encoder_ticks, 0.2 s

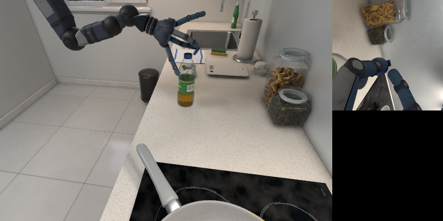R joints 24 16 102 -7 -50 58, 573 -219 257, 88 -30 -37, -6 -84 53, 8, tips 0 -12 147, 115 0 129, 0 12 147, -115 0 129. Torso joints 628. Base. Camera 378 -899 488, 10 79 -60, 99 -14 -1
2316,2235,3205,1968,1482,2713,8,0,-12,147,115,0,129,0,12,147,-115,0,129,628,0,0,2048

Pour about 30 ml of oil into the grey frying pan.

2330,2156,3313,1944,1488,2686,28,0,-23,147,115,0,129,0,24,147,-115,0,129,628,0,0,2048
